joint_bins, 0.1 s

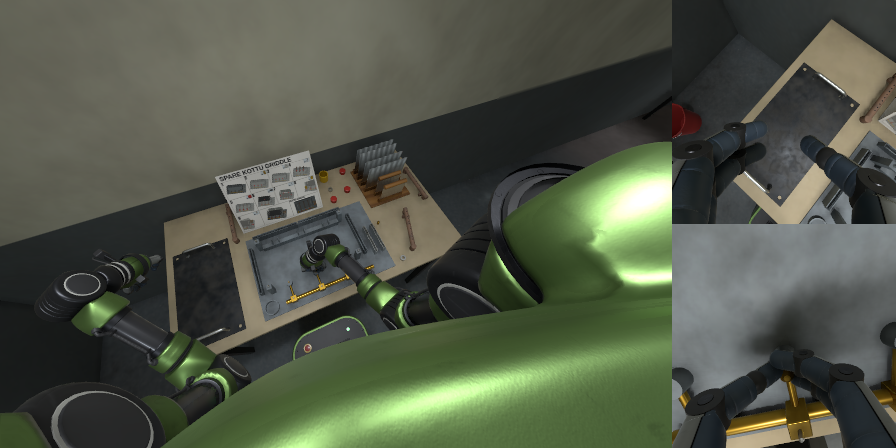R joints -18 -5 83 38 -66 102, 404 -57 46, -1 -4 -100, -12 -99 4, 0, tips 0 -9 143, 12 -3 140, -12 12 146. L joints 33 1 126 36 -99 97, 481 414 356, 32 30 -90, 57 -82 -6, 30, tips 0 24 146, 12 -23 147, -12 -23 147. Torso joints 816. Base. Camera 93 -23 1003, 44 -19 -88, -39 -92 0

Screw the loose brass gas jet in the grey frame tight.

127 125 131 126 139 141 0 128 128 128 128 128 128 128 128 128 128 128 128 128 128 128 61 128 128 128 128 128 128 128 128 128 128 128 128 128
